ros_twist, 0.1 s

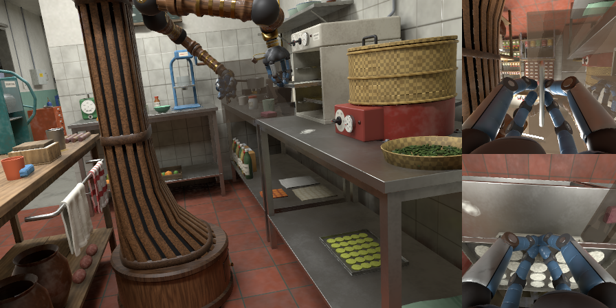R 658 -2 797, 18 -3 -98, 66 74 10, 5, tips 0 -13 177, 11 -2 177, -1 11 177, -11 0 178. L 407 276 769, -22 -92 -31, 74 4 -67, 17, tips 0 19 179, 18 0 179, 0 -18 179, -19 0 179. Camera 137 -1750 877, 13 97 -22, 98 -15 -11

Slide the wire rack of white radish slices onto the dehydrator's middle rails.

right_twist: {linear: {x: 0.100, y: -0.002, z: -0.014}, angular: {x: 0.00, y: 0.00, z: 0.00}}
right_gripper: {position: 0.000}
right_thumb: {thumb_x: 0.000, thumb_y: 0.000, thumb_z: 0.000}
right_index: {index_x: 0.000, index_y: 0.000, index_z: 0.000}
right_middle: {middle_x: 0.000, middle_y: 0.000, middle_z: 0.000}
right_ring: {ring_x: 0.000, ring_y: 0.000, ring_z: 0.000}
left_twist: {linear: {x: 0.000, y: 0.000, z: 0.000}, angular: {x: 0.00, y: 0.00, z: 0.00}}
left_gripper: {position: 0.017}
left_thumb: {thumb_x: 0.000, thumb_y: 0.000, thumb_z: 0.000}
left_index: {index_x: 0.000, index_y: 0.000, index_z: 0.000}
left_middle: {middle_x: 0.000, middle_y: 0.000, middle_z: 0.000}
left_ring: {ring_x: 0.000, ring_y: 0.000, ring_z: 0.000}
